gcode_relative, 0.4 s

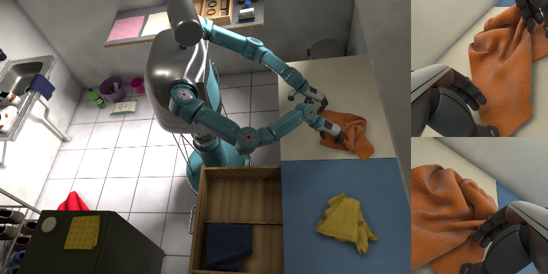R 658 -232 855, 3 6 -100, 94 -35 1, 37, tips 15 21 124, 21 72 126, 4 72 125. L 610 -59 854, -1 -6 -100, -99 12 0, 37, tips 15 -21 125, 21 -72 126, 4 -73 125. Base. Camera 462 -1066 2121, -24 56 -79, 97 8 -24

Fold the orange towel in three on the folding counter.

T1 G91 G1 X-0.2 Y0.1 Z-4.1 A0.1 B0.3 C-0.2 S36.9
T2 G91 G1 X0.9 Y-1.1 Z-3.7 A0.3 B-0.4 C0.5 S36.3
